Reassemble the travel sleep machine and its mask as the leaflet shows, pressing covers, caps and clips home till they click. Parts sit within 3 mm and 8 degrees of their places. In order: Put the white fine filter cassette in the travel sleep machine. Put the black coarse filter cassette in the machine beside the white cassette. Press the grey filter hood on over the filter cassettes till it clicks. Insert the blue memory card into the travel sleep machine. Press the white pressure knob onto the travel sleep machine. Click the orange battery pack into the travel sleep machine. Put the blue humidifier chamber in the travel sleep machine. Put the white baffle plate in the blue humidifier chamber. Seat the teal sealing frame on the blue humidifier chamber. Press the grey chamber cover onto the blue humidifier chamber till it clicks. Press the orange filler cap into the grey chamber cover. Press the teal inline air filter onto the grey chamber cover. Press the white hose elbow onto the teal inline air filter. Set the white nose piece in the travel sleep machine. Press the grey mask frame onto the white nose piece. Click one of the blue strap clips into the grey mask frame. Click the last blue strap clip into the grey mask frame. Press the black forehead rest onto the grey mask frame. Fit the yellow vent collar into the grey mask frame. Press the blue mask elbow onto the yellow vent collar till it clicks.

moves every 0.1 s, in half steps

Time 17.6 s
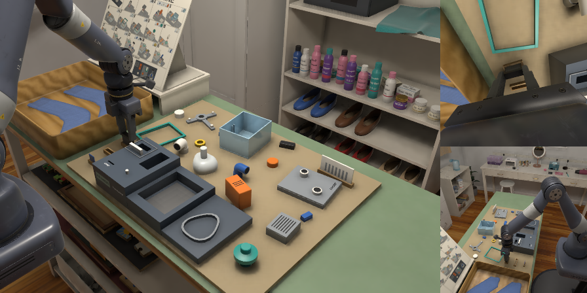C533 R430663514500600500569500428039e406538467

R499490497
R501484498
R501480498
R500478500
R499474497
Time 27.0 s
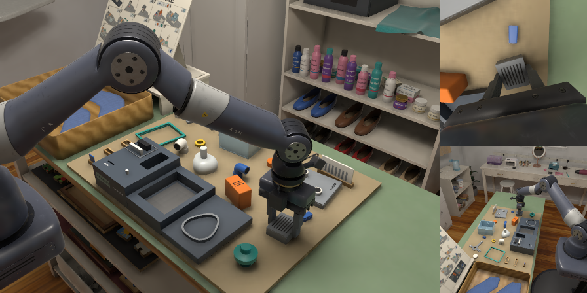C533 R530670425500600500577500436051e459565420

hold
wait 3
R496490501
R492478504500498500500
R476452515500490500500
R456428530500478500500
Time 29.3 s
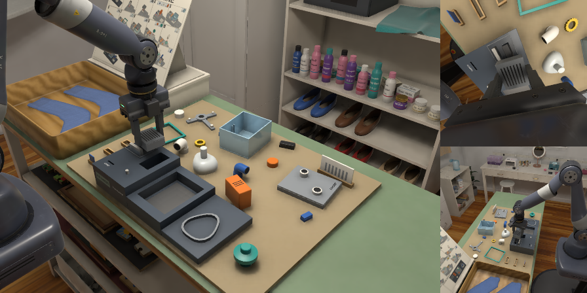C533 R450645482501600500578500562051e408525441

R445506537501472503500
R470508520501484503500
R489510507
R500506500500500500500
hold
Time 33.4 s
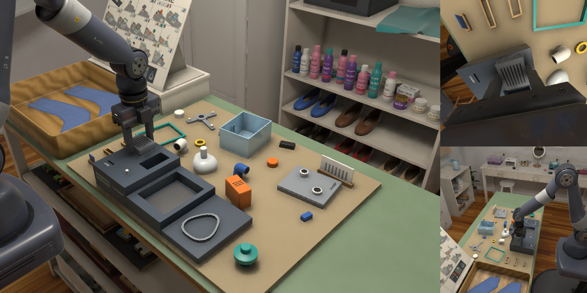C533 R445652485500600500572500570051e409527446

R500498500500500500510
R500498500500500500509
hold
hold
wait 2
R501492498
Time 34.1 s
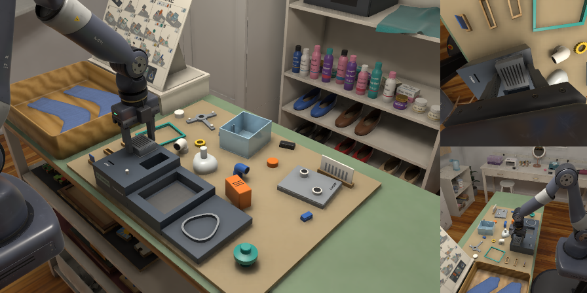C533 R445652486500600500572500570060e409527446

R499482497
R492468499
R480462502
R458472507
R433490511499498502460
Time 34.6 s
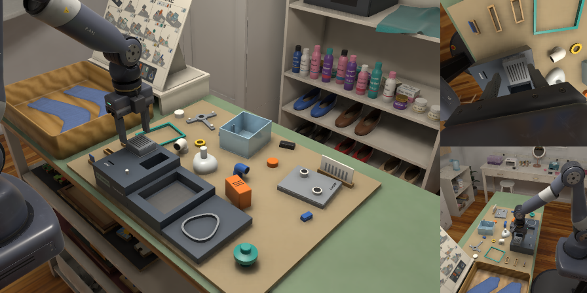C533 R440645486500600500572500570060e403524443

R415498516499498502460
R408502517500500500460
R406518517500500500466
R410536516500498500500
R428556514
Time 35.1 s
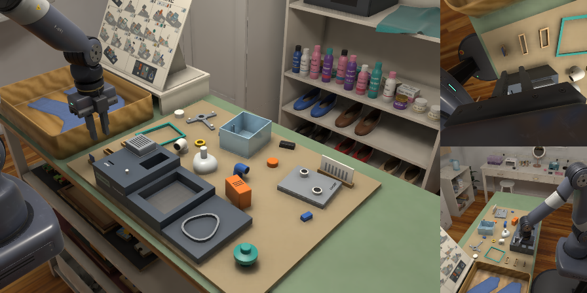C533 R416649492501600500571500571021e394523445

R446566509
R471552505
R489530501
R499510497
hold
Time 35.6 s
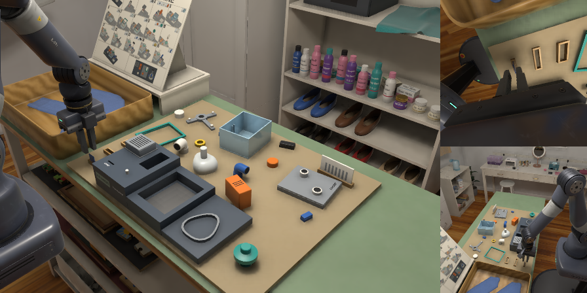C533 R408660493500600500571500571014e394527455

hold
hold
R501500498
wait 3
R501506498
R503512499500502500500
R503522499
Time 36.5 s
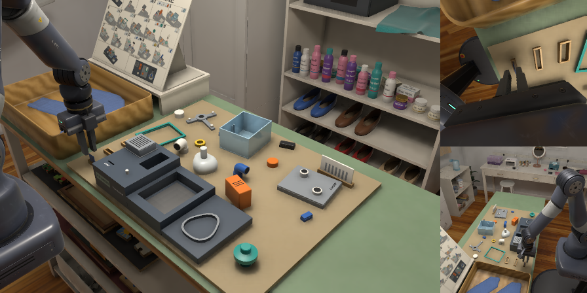C533 R408662493500600500571500570014e395528456

R501530498
R499526497
R501516498
R501508498
hold
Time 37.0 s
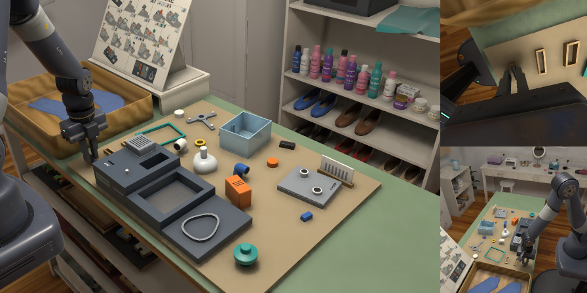C533 R408667493500600500571500570014e396531461

hold
R501498498500500500496
hold
R500500500500500500497
hold
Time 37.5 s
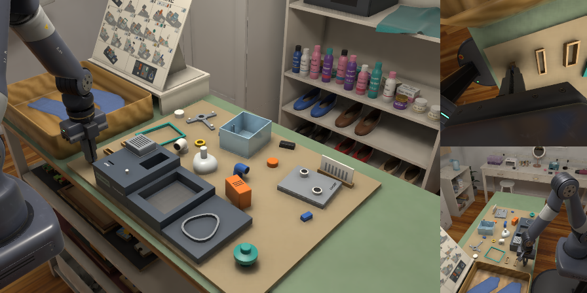C533 R408667493500600499571500570003e396531461

R501500498500500500497
hold
hold
hold
R499494497
R499488497
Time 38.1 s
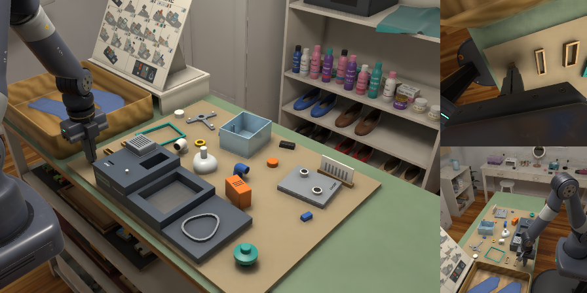C533 R409667493500600500571500570001e396531461

R499482497
R499480496
R499478496
R501474498
R506454496
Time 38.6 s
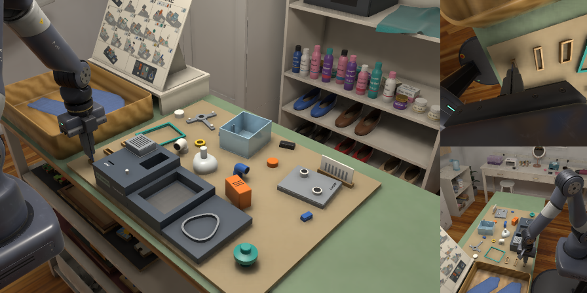C533 R408662493500600499571500570001e395528456

R513434487
R527428469
R542440451
R552464439
R556486434
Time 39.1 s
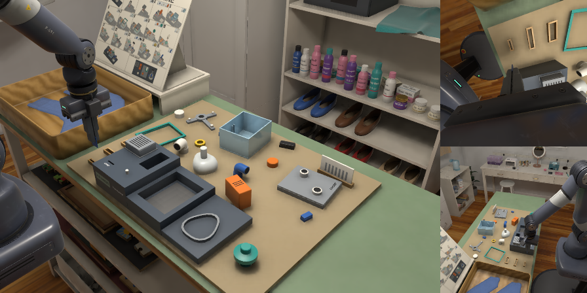C533 R417646483500600500571500570001e392520438

R556498439
R548506444
R534510463
R518512479
R507508492
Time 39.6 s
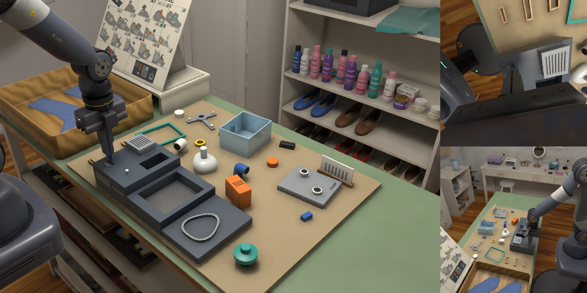C533 R427648471500600500571500570001e396520434

hold
hold
hold
R501500498
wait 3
R500502500
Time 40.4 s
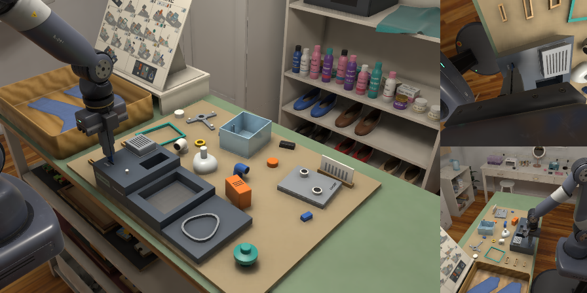C533 R428648471500600499571500570001e397520434

R500504500500502500500
R500506500
R498510499
R499512497
R501510498
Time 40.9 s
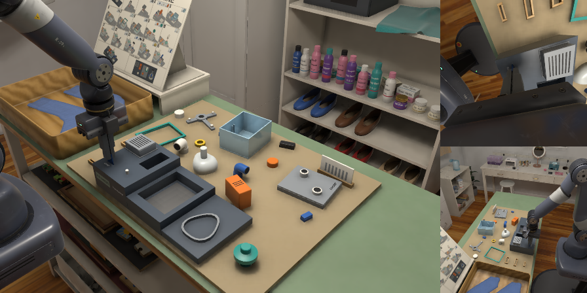C533 R428650471500600499572501570001e398521436

hold
R500502500
hold
hold
R501504498
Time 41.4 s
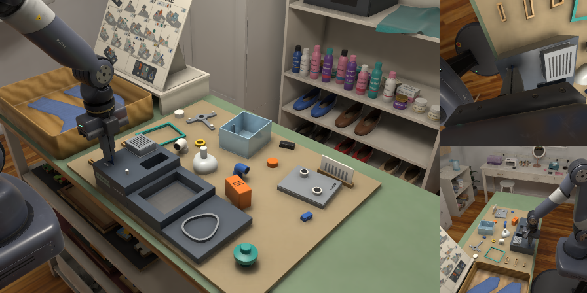C533 R428651471500600499572500570001e399521437

R501510498
R501514498
R500514500
hold
R499502497500500500505
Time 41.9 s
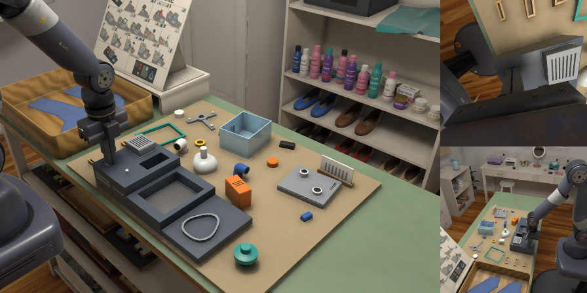C533 R428654471500600499572500570001e400522439

R499502497500500500490
R499502497500500500505
hold
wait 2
R501502498500500500512
hold
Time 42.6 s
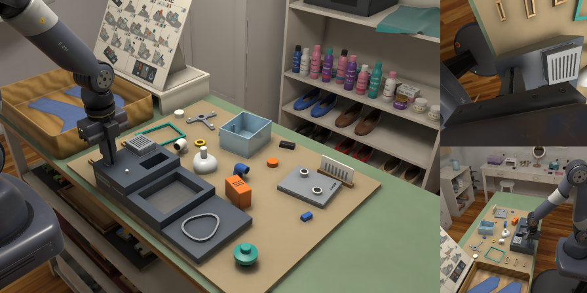C533 R428654471500600500572500570006e400522439

hold
hold
hold
hold
hold
